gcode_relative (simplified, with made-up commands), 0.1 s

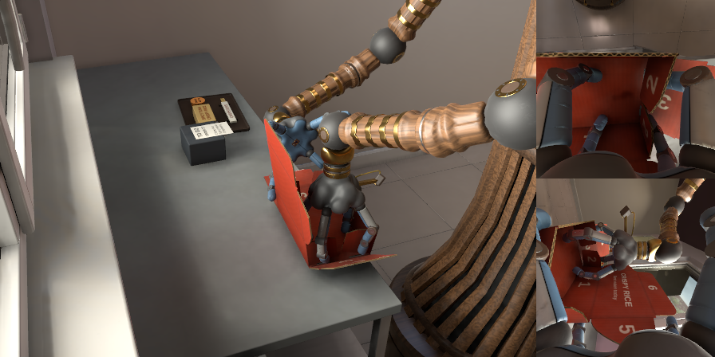R 596 -96 941, 6 99 12, 70 -12 70, 195, tips 0 -136 159, 138 0 162, 0 138 162, -138 0 161. L 602 82 817, 0 12 -99, -69 72 9, 113, tips 0 66 178, 66 0 179, 0 -66 179, -66 1 179. Base. Camera 1089 982 1675, -28 -78 -56, -94 33 0

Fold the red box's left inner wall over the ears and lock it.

T2 G91 G1 X0.0 Y0.0 Z0.0 A0.0 B0.0 C0.0 S114.7
